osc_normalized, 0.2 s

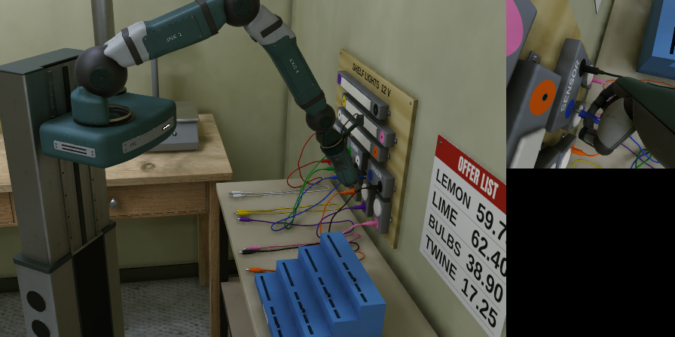R 560 431 189, 15 80 -58, 38 -59 -71, 0, tips 18 36 106, 19 56 108, 7 45 63. Base. Camera 879 -1002 854, -37 83 -41, 91 41 2

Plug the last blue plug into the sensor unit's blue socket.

[0.029, 0.025, 0.000, 0.000, 0.000, 0.000, 1.00, 0.000, 0.000, 0.000, 0.000, 0.000, 0.000, 0.000, 0.000, 0.000, 0.000, 0.000, 0.000]
